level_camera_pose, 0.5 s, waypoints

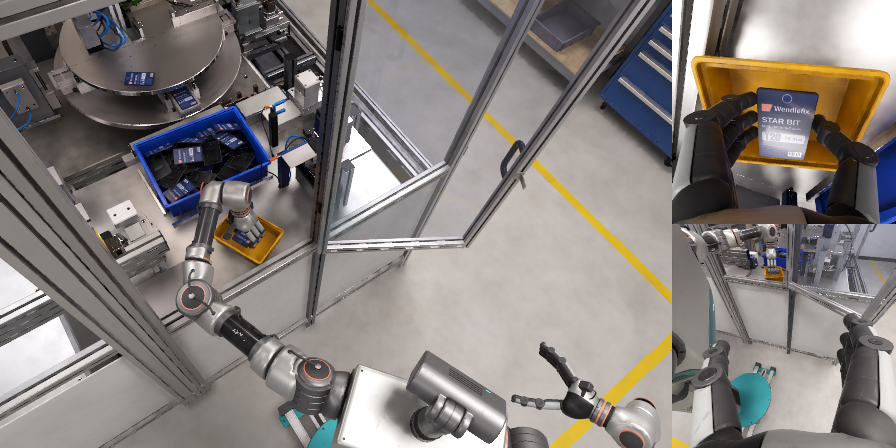R 595 1192 247, -72 37 58, 61 -7 79, 126, tips 0 -75 145, 23 74 147, 0 74 147, -23 74 147. L -174 1465 743, 3 100 -6, -86 6 51, 61, tips 0 41 145, 23 -38 147, 0 -38 146, -23 -37 147. Base. Camera 2465, 8 88 48, 100 -9 0
R649798312428537558561493579126t500500500i500500500m500500500r500500500 L456866436503600494414506551061t500500500i500500500m500500500r500500500 B500500500

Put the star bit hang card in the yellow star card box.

L456877436504600495414506551046t500497500i500502500m500501500r500502500
